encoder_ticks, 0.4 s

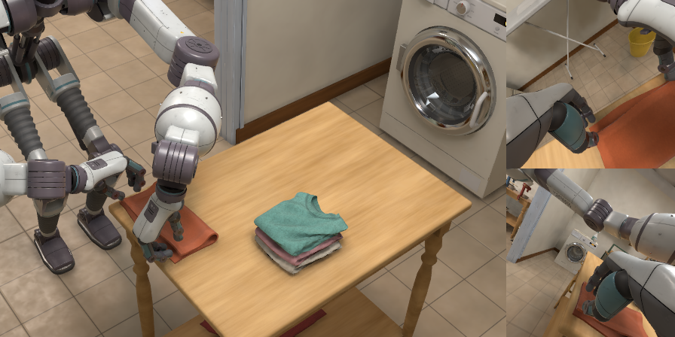R joints 100 55 -65 105 125 -55 -58, 683 -98 855, 0 41 -91, -1 91 41, 20, tips 22 37 153, 30 78 155, 6 78 155. L joints 121 1 -74 46 84 -89 -45, 897 -108 856, 0 42 -91, -1 91 42, 20, tips 21 -38 153, 30 -79 154, 6 -79 154. Torso joints 282. Base. Camera 1869 -675 2073, -58 48 -66, 62 79 3
3183,2675,1306,3241,3473,1418,1384,20,22,37,153,30,78,155,6,78,155,3422,2054,1211,2570,2999,1033,1531,20,21,-38,153,30,-79,154,6,-79,154,282,0,0,2048

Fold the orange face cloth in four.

3258,2665,1279,3250,3403,1358,1482,20,21,37,154,30,78,155,6,79,155,3412,2092,1263,2618,3029,1055,1534,21,21,-38,154,30,-78,154,6,-78,154,282,0,0,2048
